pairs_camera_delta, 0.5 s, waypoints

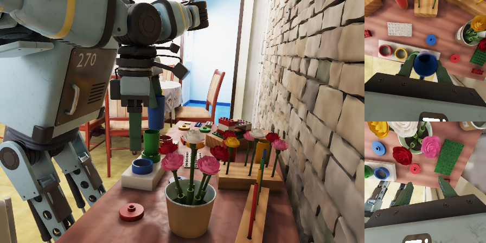R -91 32 512, -4 97 26, 15 26 -95, 64. L -74 -57 748, 22 95 22, -22 27 -94, 51. Base. Camera 381, 4 -96 -26

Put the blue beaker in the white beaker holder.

R: position x=+0 y=+0 z=+0 rotation rx=+0.1 ry=+0.2 rz=-0.2 | L: position x=-37 y=+73 z=-17 rotation rx=-0.2 ry=+0.0 rz=+0.8 grip=-5 | base forward=+0 left=+0 turn_left=+0.0
